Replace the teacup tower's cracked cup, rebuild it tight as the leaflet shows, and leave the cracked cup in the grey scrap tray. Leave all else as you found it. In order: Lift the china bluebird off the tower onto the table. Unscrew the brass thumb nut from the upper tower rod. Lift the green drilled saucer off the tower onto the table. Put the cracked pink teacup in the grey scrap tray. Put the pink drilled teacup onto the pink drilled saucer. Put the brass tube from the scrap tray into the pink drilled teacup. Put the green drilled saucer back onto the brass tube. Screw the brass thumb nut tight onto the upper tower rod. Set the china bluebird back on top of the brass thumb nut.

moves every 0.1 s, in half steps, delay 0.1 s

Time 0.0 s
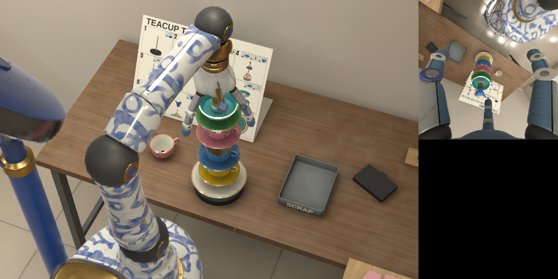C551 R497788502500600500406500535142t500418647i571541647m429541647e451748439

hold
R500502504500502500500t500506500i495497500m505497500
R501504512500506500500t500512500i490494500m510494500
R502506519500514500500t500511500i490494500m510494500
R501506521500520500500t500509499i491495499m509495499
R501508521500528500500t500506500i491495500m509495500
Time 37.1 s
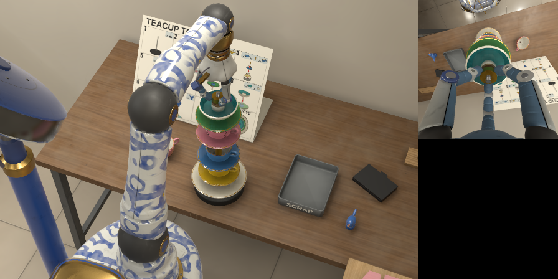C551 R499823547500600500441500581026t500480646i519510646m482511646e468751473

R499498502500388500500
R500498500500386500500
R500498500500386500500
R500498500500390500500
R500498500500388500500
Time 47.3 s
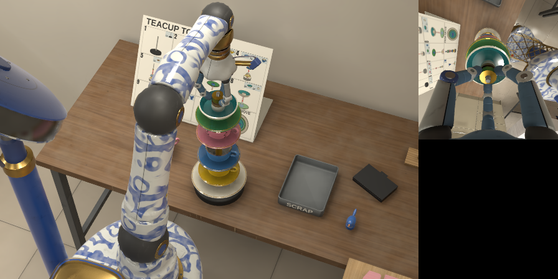C551 R499823547500600500444500417027t500479646i519511647m481511647e471751472

R500500500500528500500t500499500i501500500m499500500
R500500500500550500500t500498500i501501500m498500500
R500500500500576500500t500497500i501501500m498501500
R500500500500598500500t500496500i502502500m497501500
R500500500500608500500t500498500
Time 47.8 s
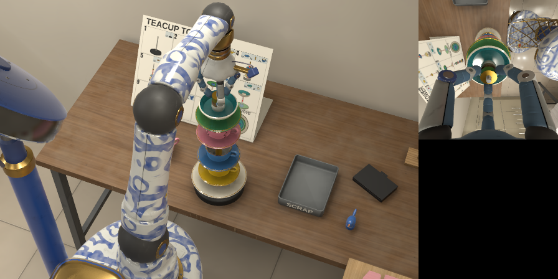C551 R499823547500600500409500458034t500475646i521512647m478512646e470751472

R500500500500608500500
R500500500500608500500t500499500i502501500m499501500
R500500500498608499500
R500498500498608499500
R500500500500608500500t500499500m500501500
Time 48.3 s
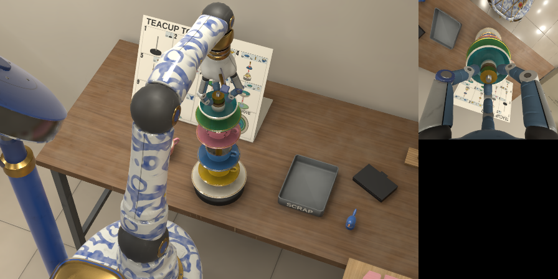C551 R499823547500600500415500553038t500473646i523514647m476513647e469751473

R500500500500608500500
R500500500500608500500
R500500500500608500500
R500500500500610500500
R501498498500610500500
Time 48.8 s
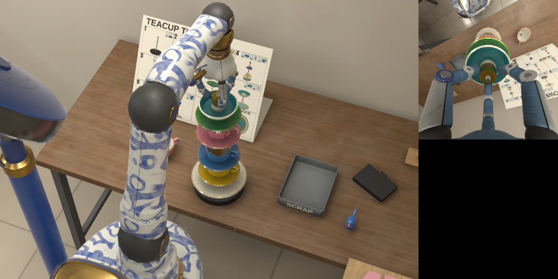C551 R499823547500600500498500600039t500473646i524514647m477514647e468751473

R500498500500608500500
R500500500501608498500
R500500500501608498500
R500500500500608500500
R501500498500608500500
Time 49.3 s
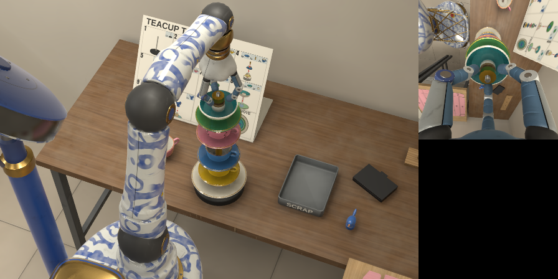C551 R499823547500600500582500557039t500473646i524514647m477514647e466751473

R500500500500610500500
R500498500500602500500
R500500500500566500500
R500500500
hold
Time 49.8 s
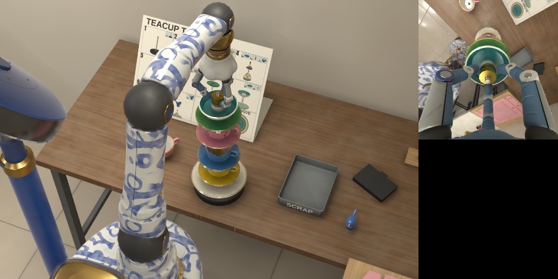C551 R499823547500600500600500492039t500473646i524514647m477514647e465751474

hold
R500500500500498500500t500502500i497498499m502499500
R500500500500496500500t500507500i495497499m504497500
R500500500500492500500t500509501i495497500
R500500500500484500500t500504500i496498500m504497500
R501500498500468500500t500498500i496498500m502499500
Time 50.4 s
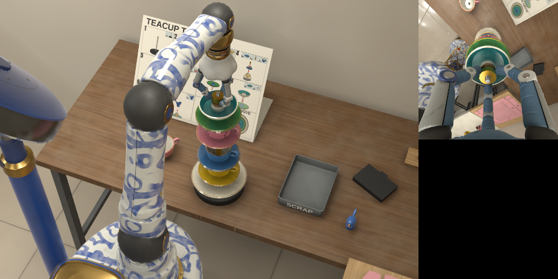C551 R499823547500600500600500497029t500478647i519511647m479512647e465751474

R503500499500448500500t500504498i497498498m504498498
R500500500500422500500t500510497i493495496m509496496
R500500500500398500500t500515495i489492494m513493494
R500498500500388500500i489491494m513493494
R502498501500386500500
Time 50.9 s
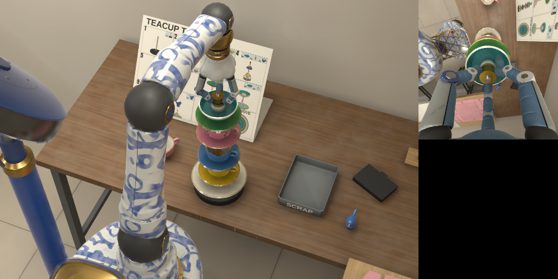C551 R499823547500600500581500559026t500479647i517511646m481510646e466751473

R502498501500386500500
R502498501500386500500i489491494
R502498501500386500500
R502498501500386500500
R502498501500386500500
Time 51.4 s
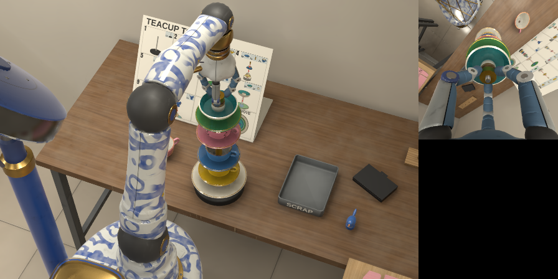C551 R499823547500600500491500600026t500479647i518511646m482510646e468751473

R502498501500384500500
R502498501500386500500
R502498501500386500500i489490494
R502498501500384500500
R502498501500384500500
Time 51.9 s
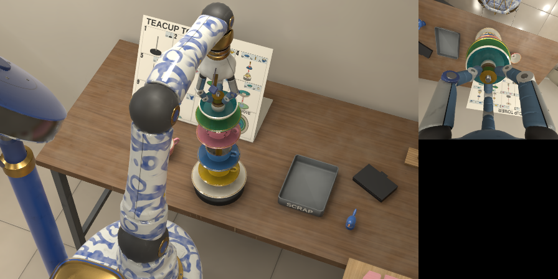C551 R499823547500600500409500542026t500479647i518511646m482511646e469751472

R502500501500386500500
R502500501500386500500
R500498500500386500500m511491494
R500498500500394500500
R500496500500430500500
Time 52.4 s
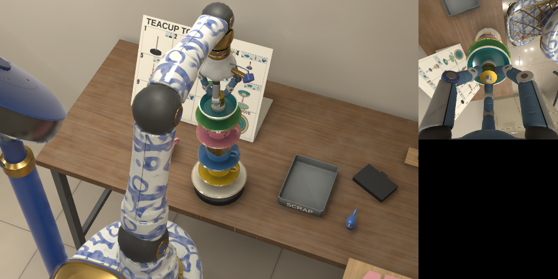C551 R499823547500600500417500444026t500479647i518511646m482511646e470751472

R500494500
R500494500
hold
hold
hold
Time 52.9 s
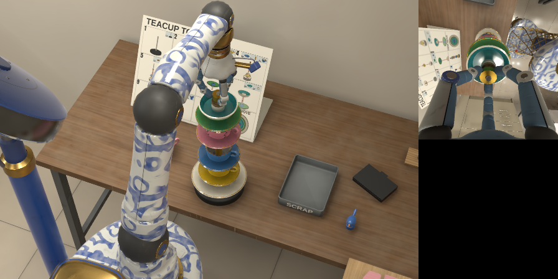C551 R499822547500600500431500428026t500479647i518511646m482511646e470751472

R500502500500498500500t500506497i494495497m505495497
R500504500t500501500i499500500m501500500
Rt500499500i501500500m499501500
Rt500499500i501500500m499501500
R500500500t500498500i502500500m498501500
Rt500497500i502501500m498501500
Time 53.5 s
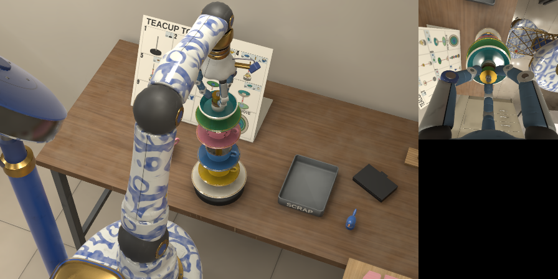C551 R499822547500600500431500427030t500477647i520512647m480512646e470751472

Rt500491500i507504500m493504500
R500500500500502500500t500487499i512507500m488506500
R500500500500508500500t500484499i515509500m485508500
R500500500500512500500t500483499i516509500m484509500
R500500500500516500500t500483500i516509500m484509500
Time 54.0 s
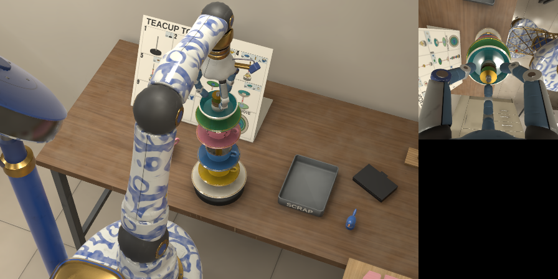C551 R499822547500600500429500430061t500461647i533519647m467519647e470751472

R500498500500518500500t500483500i516509500m483510500
R500498500500518500500t500483500i516509500m483510500
R500500500500516500500t500483500i516509500m484509500
R500500500500516500500t500485500i513508500m487507500
R500500500500518500500i508505499m493504499
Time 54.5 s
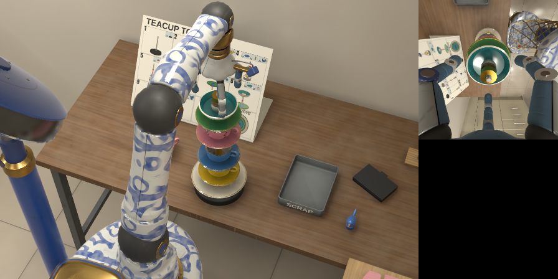C551 R499822547500600500419500442118t500433647i558533647m442534647e470751472

R500500500500518500500
R500500500500516500500
R500500500500516500500
R501498498500518500500
R501498498500512500500
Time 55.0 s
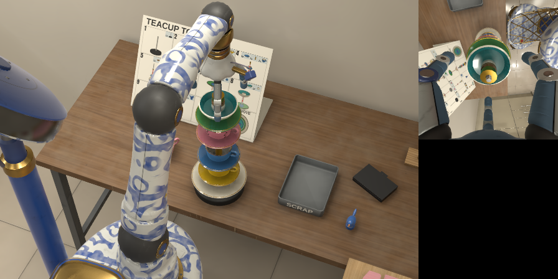C551 R499822547500600500410500455130t500427647i563537647m437536646e470751472

R500500500
hold
hold
R501508498
R499522497
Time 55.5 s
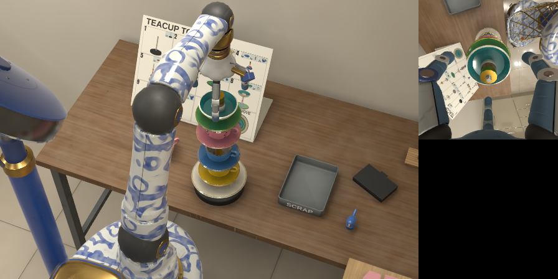C551 R499823547500600500409500459130t500427647i563537646m437536646e470751472

R499540497
R498554499
R500562500
R500560500e500504513
R499546497
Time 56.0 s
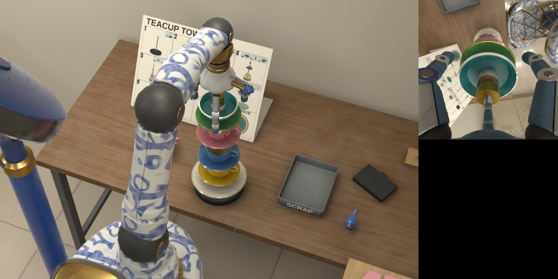C551 R499837547500600500409500459130t500427647i563537646m437536646e471752474

R498530499
hold
R500504500
hold
hold
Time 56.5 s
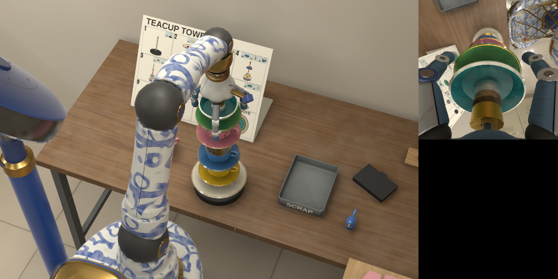C551 R499841546500600500409500459130t500427647i563537646m437536646e471753475

Rt500504500i497498500m503498500
R500498500500498500500t500509500i493495500m508495500
Rt500512500i489494500m511494500
R502500501500502500500t500509500i490494500m510495500
R502500501500500500500t500500501i495497500m505497500
R500500500t500496501i496498501m504497501
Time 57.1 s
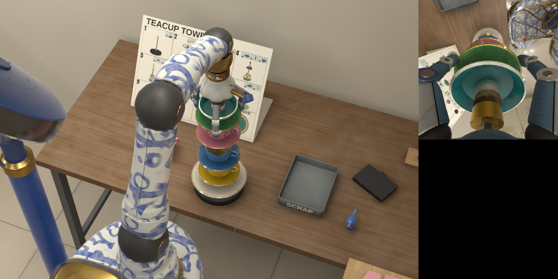C551 R499841547500600500409500458111t500435647i554531646m446532646e471753475

Rt500503501i490494501m511493501
Rt500512501i483491501m518490501
Ri481489500m520489500
hold
R501498498
R501494498i481491500
R501490498t500512501
R502488501
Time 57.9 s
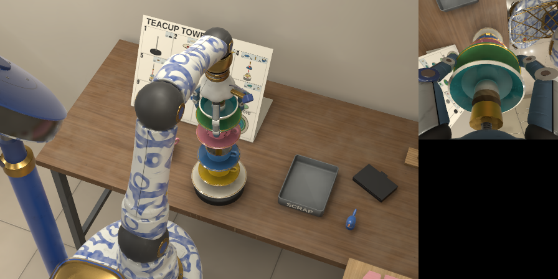C551 R499840546500600500409500458108t500434648i552529647m447529647e471752475

R502488501
R500490500
R500490500
R500488500
R500488500
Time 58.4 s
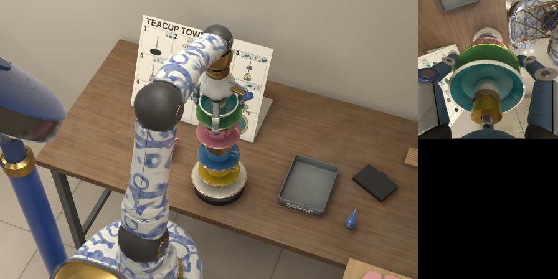C551 R499838547500600500409500458108t500435648i552530647m447529647e470752474

R501490498
hold
R500494500
hold
Rt500511501i483490500m519491500
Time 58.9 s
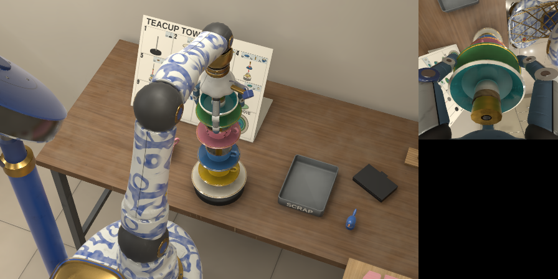C551 R499837547500600500409500458108t500435648i552530647m447529647e470752474

R501492498501500498500i484491500m518492500
R501482498502500496500
R500462500t500510501i484492500m517492500
R500444500m516492500
R502428501
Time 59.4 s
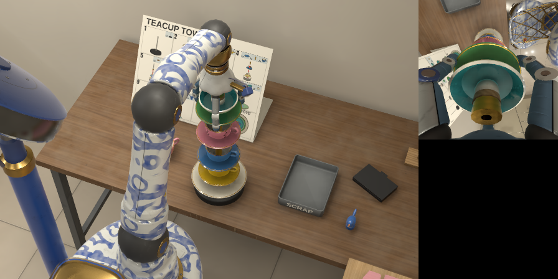C551 R499832547502600501409502458108t500435648i553529647m448530647e469751472

R502416501t500509501i485492500
R500416500
R499424502
R488442505500502500500
R476460512500506500500
